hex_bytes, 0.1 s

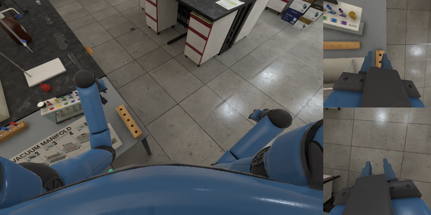R 507 660 295, 28 88 39, 81 0 -58, 36. L -341 612 438, -17 90 39, 89 -3 45, 29. Base. Camera 885, 0 88 48, 100 0 0

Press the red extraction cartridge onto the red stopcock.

8008008008008008009D8800800800800800800B087AF947800
